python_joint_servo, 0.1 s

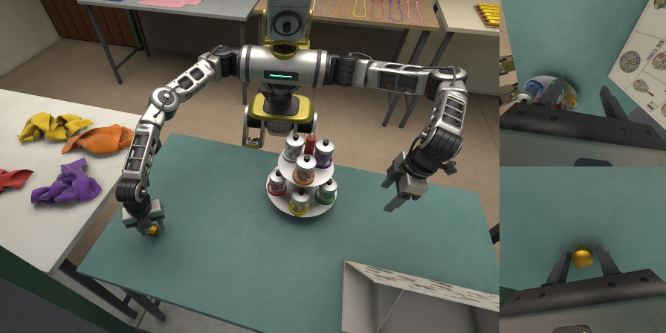R joints 92 27 -125 35 -60 73 -25, 602 -344 27, 0 0 -100, -47 88 0, 50. L joints 117 58 -111 82 -67 91 -69, 480 337 202, -1 -17 -99, 100 -3 -1, 68. Torso joints 339. Base. Camera 967 53 832, -64 -13 -76, -18 98 -2
right.servo_j([1.607, 0.465, -2.185, 0.612, -1.048, 1.271, -0.439])
right.gripper.move(0.050)
left.servo_j([2.034, 1.008, -1.937, 1.436, -1.173, 1.581, -1.203])
left.gripper.move(0.068)
torso.move(0.339)
base.move(0.000, 0.000, 0.000)

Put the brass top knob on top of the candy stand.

right.gripper.move(0.028)
